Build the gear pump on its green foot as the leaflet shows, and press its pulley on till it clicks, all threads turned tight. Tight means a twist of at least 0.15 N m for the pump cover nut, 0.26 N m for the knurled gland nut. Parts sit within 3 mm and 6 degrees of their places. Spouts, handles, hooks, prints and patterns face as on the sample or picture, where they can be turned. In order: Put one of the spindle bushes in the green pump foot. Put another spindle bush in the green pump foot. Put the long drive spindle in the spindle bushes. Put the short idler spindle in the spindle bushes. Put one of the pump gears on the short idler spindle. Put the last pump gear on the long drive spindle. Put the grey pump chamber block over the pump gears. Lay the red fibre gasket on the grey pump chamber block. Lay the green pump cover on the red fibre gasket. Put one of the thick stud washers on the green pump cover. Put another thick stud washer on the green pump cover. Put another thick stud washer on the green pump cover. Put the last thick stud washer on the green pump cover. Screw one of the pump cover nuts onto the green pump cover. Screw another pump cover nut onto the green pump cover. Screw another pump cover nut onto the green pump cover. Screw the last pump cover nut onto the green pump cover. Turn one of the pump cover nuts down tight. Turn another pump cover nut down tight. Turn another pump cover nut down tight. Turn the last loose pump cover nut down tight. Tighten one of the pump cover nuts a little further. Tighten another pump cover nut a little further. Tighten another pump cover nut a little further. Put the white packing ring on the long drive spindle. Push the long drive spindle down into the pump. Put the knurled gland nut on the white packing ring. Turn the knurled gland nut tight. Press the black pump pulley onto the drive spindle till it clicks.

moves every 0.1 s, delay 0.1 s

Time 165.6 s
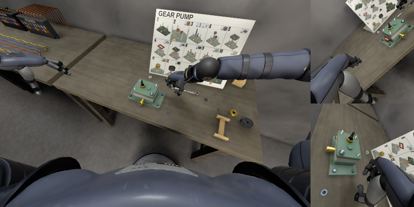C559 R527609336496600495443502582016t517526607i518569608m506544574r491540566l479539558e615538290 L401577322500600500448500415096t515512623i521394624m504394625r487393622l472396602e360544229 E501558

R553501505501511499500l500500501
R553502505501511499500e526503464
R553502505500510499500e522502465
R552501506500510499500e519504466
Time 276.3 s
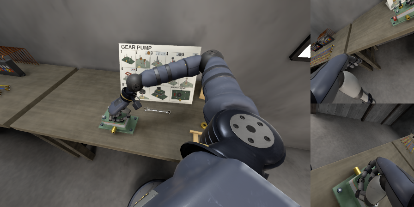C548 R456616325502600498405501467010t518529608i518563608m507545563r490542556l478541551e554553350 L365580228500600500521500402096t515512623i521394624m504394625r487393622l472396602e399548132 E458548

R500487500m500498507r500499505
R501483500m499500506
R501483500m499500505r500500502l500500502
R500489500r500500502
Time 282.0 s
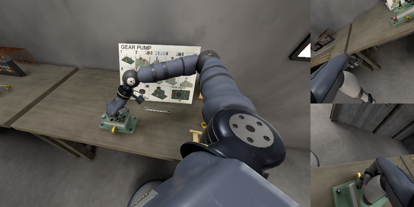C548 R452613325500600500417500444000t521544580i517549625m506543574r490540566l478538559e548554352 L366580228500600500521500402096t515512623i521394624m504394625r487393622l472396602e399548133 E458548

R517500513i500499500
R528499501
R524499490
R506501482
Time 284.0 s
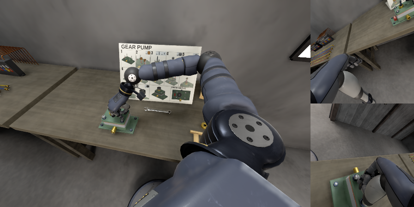C548 R458613328500600500416500445000t521544580i517546624m506543574r490540566l478538559e557554349 L366581227501600500521500402096t515512623i521394624m504394625r487393622l472396602e400548131 E458548

R490500481 L503498499
R475499499
R473499514
R491499521i498509503 L497502502
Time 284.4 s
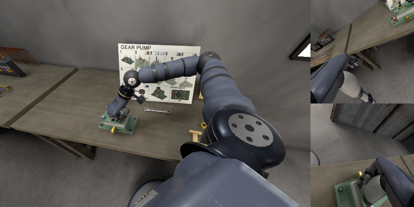C548 R454613325500600499417500444000t521544580i517549625m506543574r490540566l478538559e548555352 L365580228500600500521500402096t515512623i521394624m504394625r487393622l472396602e398548133 E458548

R515501510i500501500
R525499496i500497499
R520498484i501496499e516495497
R503500478
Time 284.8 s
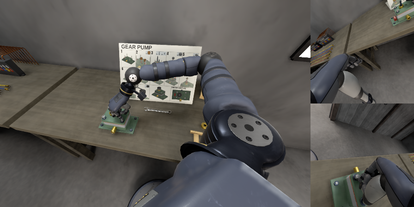C549 R458613328498600501416499446000t521544580i516554626m506543574r490540566l478538559e556554349 L366580227500600500521500402096t515512623i521394624m504394625r487393622l472396602e399548131 E458548

R488501476
R482500483i500499500
R483498492i499503501
R497499500
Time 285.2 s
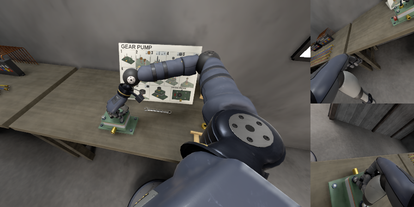C548 R451613326500600499417500445000t521544580i518541622m506543574r490540566l478538559e547554351 L365580228500600500521500402096t515512623i521394624m504394625r487393622l472396602e398548132 E458548

R514501508i499506502
R525501504i499503501
R526501493
R509502482i501497499e504496500
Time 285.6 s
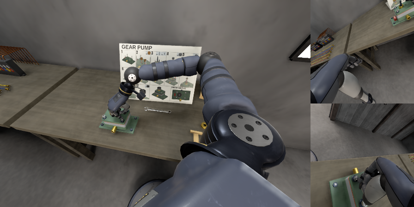C548 R458613329499600501416499445000t521544580i516552626m506543574r490540566l478538559e557554349 L366581228500600500521500402096t515512623i521394624m504394625r487393622l472396602e399548132 E458548

R490502476
R475497497i500501501
R474498513i499506503
R490499522i498510504
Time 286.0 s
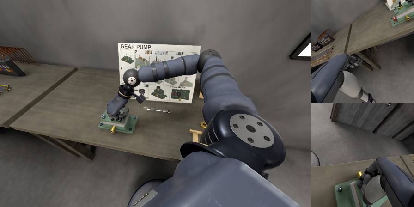C548 R455613324502600498417501444000t521544580i519536619m506543574r490540566l478538559e548553353 L365579228500600501521501402096t515512623i521394624m504394625r487393622l472396602e398548134 E458548

R507499524
R520505503i498506502 L498502504
R520502486
R505500480i499507502 L503498496
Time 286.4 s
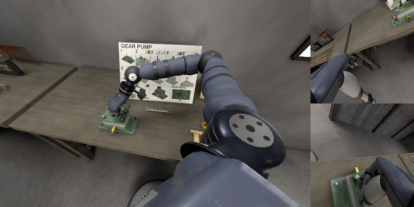C549 R459612327499600500416499445000t521544580i517546624m506543574r490540566l478538559e556553348 L365580227500600500520500402096t515512623i521394624m504394625r487393622l472396602e399548131 E458548

R487500481i498507502
R475499497
R476500510i498508502e480497503
R488498516i500499500
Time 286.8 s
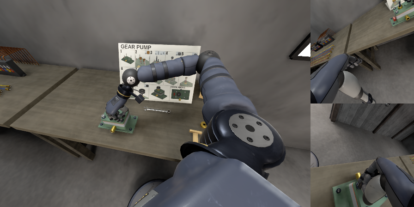C548 R452613325500600500417500444000t521544580i516552626m506543574r490540566l478538559e549554352 L366580228500600500521500402096t515512623i521394624m504394625r487393622l472396602e400548133 E458548

R499495515i501497499
R503496508i500497499
hold
Ri500499500
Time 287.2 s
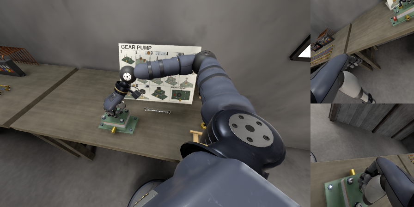C548 R451612329500600499417500444000t521544580i517549625m506543574r490540566l478538559e547554352 L365580228500600500521500402096t515512623i521394624m504394625r487393622l472396602e398548132 E458548

hold
hold
R501499500
hold
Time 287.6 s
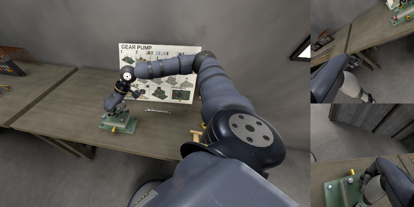C548 R451612329500600499417500444000t521544580i517548625m506543574r490540566l478538559e548554351 L366580228500600500521500402096t515512623i521394624m504394625r487393622l472396602e399548132 E458548

R500499500
hold
hold
hold
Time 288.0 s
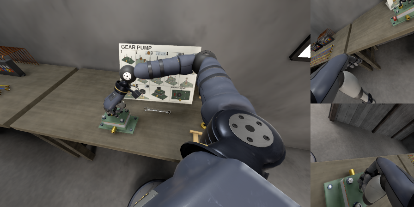C548 R451612329500600500417500444000t521544580i517548625m506543574r490540566l478538559e548554351 L366581228500600500521500402096t515512623i521394624m504394625r487393622l472396602e399548132 E458548

R500498500500496500500
R500497499500491500500
R498497498500487500500
R495496497500485500500
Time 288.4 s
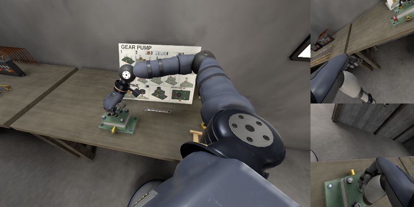C548 R451611329500600500424500435000t521544580i517548625m506543574r490540566l478538559e546554352 L366580228500600500521500402096t515512623i521394624m504394625r487393622l472396602e399548132 E458548

R494494496500483500500
R493494494500482500500
R492495494500482500500
R491495495500482500500e476498500
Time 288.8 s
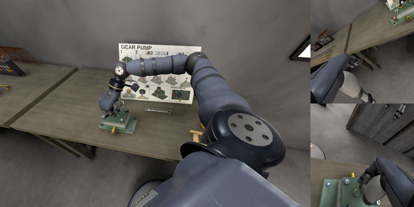C548 R449608327500600500441500420000t521544580i517548625m506543574r490540566l478538559e537556352 L366580228500600500521500402096t515512623i521394624m504394625r487393622l472396602e399548132 E458548

R490496496500482500500
R489497497500482500500
R488498499500482500500
R488500501500482500500
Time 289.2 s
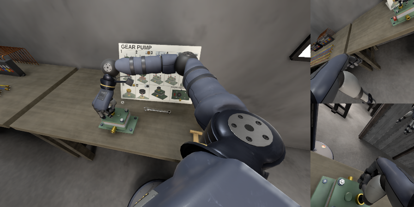C548 R444607325500600500465499407000t521544580i517548625m506543574r490540566l478538559e526555351 L366580228500600500521500402096t515512623i521394624m504394625r487393622l472396602e399548132 E458548

R485499502501482500500
R483498502501482500500
R481497501500482500500e464495490
R480497500500482500500
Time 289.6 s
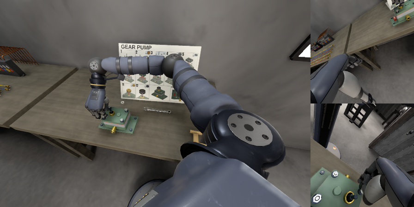C548 R436606326500600499495499400000t521544580i517548625m506543574r490540566l478538559e511555348 L366580228500600500521500402096t515512623i521394624m504394625r487393622l472396602e399548132 E458548

R481498500501482500500
R483501500501482500500
R488507500500483500500
R492511500500485500500 L500500500
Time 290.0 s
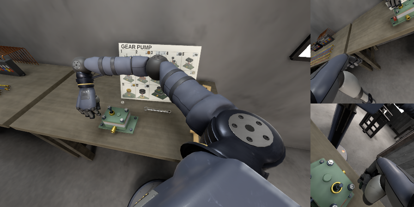C548 R429606326500600500518500402000t521544580i517548625m506543574r490540566l478538559e497555342 L366580228500600500521500402096t515512623i521394624m504394625r487393622l472396602e399548132 E458548

R496514500501489500500
R499514500501494500500
R500509500500497500500
hold
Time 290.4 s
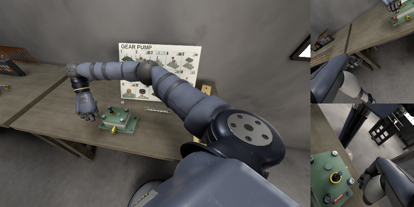C548 R428612326500600500532500405000t521544580i517548625m506543574r490540566l478538559e493558339 L365580228500600500521500402096t515512623i521394624m504394625r487393622l472396602e399548132 E458548

R500500500
hold
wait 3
R500501501
hold
